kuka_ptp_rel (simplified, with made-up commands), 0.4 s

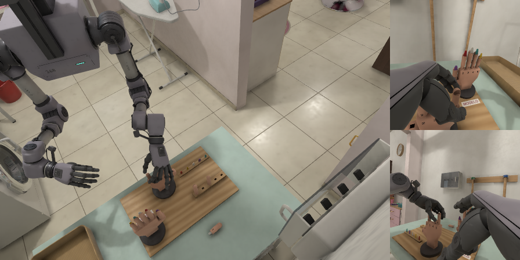R joints -1 -6 116 67 -75 -28, 436 -11 227, -2 79 -61, 67 46 58, 96, tips 15 -12 123, 26 105 124, 5 106 125, -16 106 122, -40 102 103. L joints -3 2 118 18 -63 36, 505 200 179, 26 -60 -76, -93 -36 -3, 40, tips 15 -19 124, 23 -74 126, 5 -74 125, -19 -133 108, -44 -122 85. Torso joints 570. Base. Camera 1011 366 1082, -59 7 -80, 26 96 -11

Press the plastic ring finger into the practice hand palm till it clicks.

R: PTP_REL {A1 0.00, A2 -0.22, A3 -0.05, A4 -0.13, A5 -0.05, A6 -0.08}
L: PTP_REL {A1 -0.49, A2 3.49, A3 2.07, A4 1.95, A5 -0.93, A6 2.36}
L: GRIP(39.4)
